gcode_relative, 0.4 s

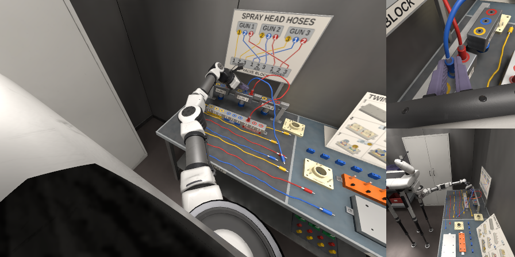R 994 149 184, 54 -69 -49, -79 -62 0, 13. Base. Camera 236 42 595, 56 36 -75, 53 -85 0

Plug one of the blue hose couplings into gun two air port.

G91 G1 X0.5 Y0.1 Z-4.6 A0.0 B0.0 C0.0 S0.2
